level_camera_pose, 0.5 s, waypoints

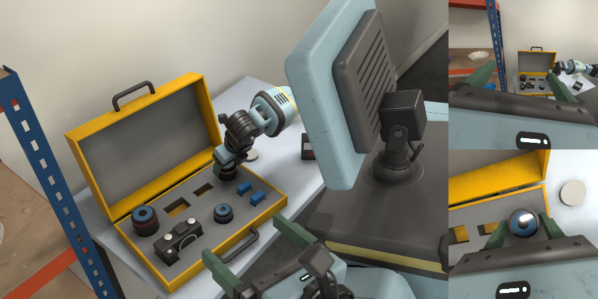R -69 885 970, -28 91 32, 76 0 65, 69. L -9 473 365, -60 9 80, 80 17 58, 110. Base. Camera 961, -6 65 76, 100 8 0
R483721493472591532576500565069 L498618341440509580580517558110 B500500500

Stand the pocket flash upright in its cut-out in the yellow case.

R497708501482593532586500550085
